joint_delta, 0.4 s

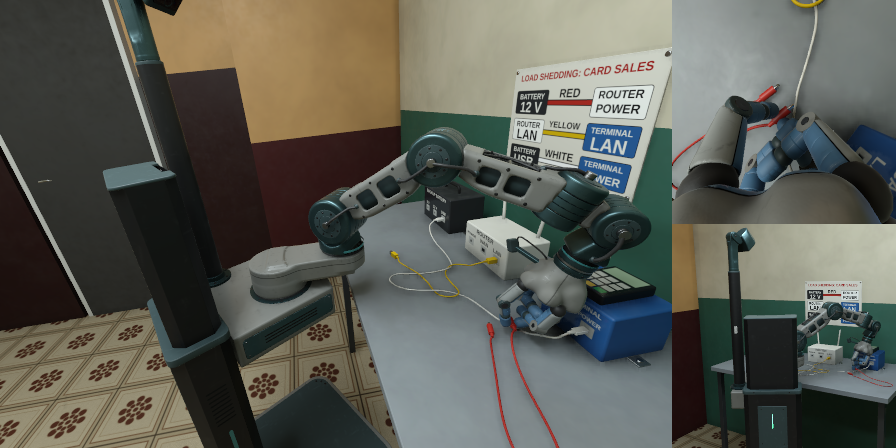R joints 31 37 50 68 -10 84 -11, 370 -440 33, -13 36 -92, 66 -66 -35, 4, tips 0 -23 158, -22 0 96, 0 0 150, 16 0 128. Torso joints 547. Base. Camera -195 -624 497, 54 75 -39, 78 -61 -10

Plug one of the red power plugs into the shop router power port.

R500505490489467522529496t500507497i499500501m500495497r503500497 B500500500
